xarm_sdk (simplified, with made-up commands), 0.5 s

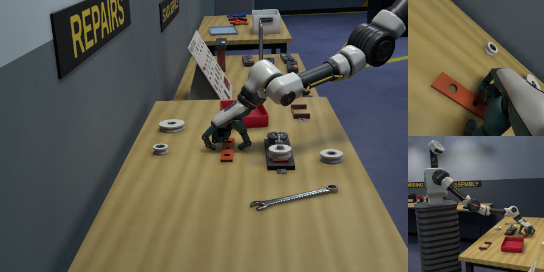R 588 -472 -1, 0 0 -100, 70 -71 0, 38, tips 14 10 109, 15 82 109, 7 44 74, -10 40 65, -22 39 58. Base. Camera 1541 541 534, -62 -71 -33, -75 66 -4
arm.set_servo_cartesian([587.6, -472.0, -1.1, 180.0, -0.1, 44.7])
arm.set_gripper_position(334)
arm.move_thumb(13.7, 10.2, 108.7)
arm.move_index(15.1, 82.2, 109.1)
arm.move_middle(6.5, 43.8, 73.6)
arm.move_ring(-10.0, 40.3, 64.5)
arm.move_little(-21.8, 39.5, 58.2)
base.move(0.0, 0.0, 0.0)

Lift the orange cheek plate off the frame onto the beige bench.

arm.set_servo_cartesian([585.4, -470.7, 46.0, 179.9, -0.1, 44.7])
arm.set_gripper_position(299)
arm.move_thumb(15.3, 13.3, 108.7)
arm.move_index(15.8, 79.1, 109.1)
arm.move_middle(6.5, 43.4, 74.5)
arm.move_ring(-10.0, 40.4, 66.0)
arm.move_little(-21.4, 39.4, 58.4)
